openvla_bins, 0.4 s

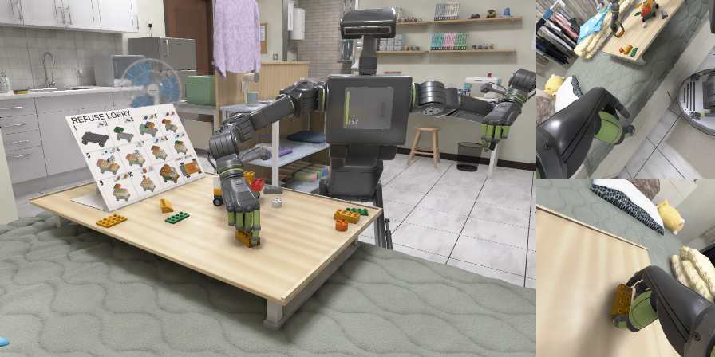R -48 134 925, 1 96 30, 43 26 -86, 38, tips 15 10 124, 14 84 125, 6 44 67, -9 40 59, -21 40 53. L 685 -99 1194, 0 95 30, 83 -17 53, 6, tips 15 -32 125, 16 -62 125, 6 -43 75, -10 -40 66, -22 -39 60. Base. Camera 529, 0 -96 -29

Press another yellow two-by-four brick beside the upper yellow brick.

124 89 146 128 105 121 62 128 128 129 128 128 128 128 128 126 128 129 127 128 128 127 128 128 128 128 128 128 16 128 128 128 128 128 128 128 128 128 128 128 128 128 128 128 128 128 128
